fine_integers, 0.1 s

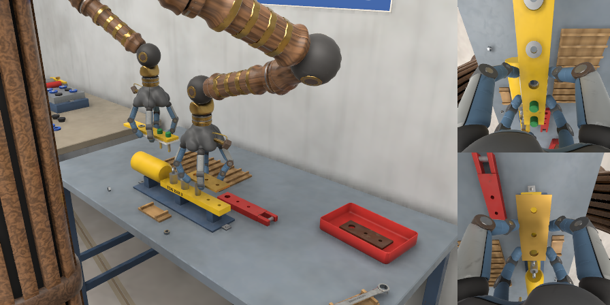R 468 -6 143, 0 1 -100, -69 73 1, 78, tips 0 -50 178, 48 2 178, 3 48 178, -48 -2 178. L 522 322 194, 0 0 -100, 71 70 0, 80, tips 0 50 178, 50 -1 178, 1 -49 178, -49 2 178. Base. Camera -339 -927 735, 65 65 -38, 71 -71 0
46839,-551,14343,-11619,29171,100,7847,0,-5020,17779,4812,248,17767,300,4787,17770,-4753,-243,17762,52241,32175,19450,-12074,-28960,-4,7984,0,5039,17848,4971,-101,17845,131,-4905,17813,-4912,166,17822,0,0,0

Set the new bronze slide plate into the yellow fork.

46827,-701,14293,-12056,29056,-35,6321,0,-3656,17359,2912,-1233,17065,-1176,3070,17157,-2851,1153,17060,52219,32172,19850,-12069,-28944,-106,6458,0,3678,17416,3099,1051,17120,-1047,-3193,17211,-3208,-1021,17219,8,-3,0
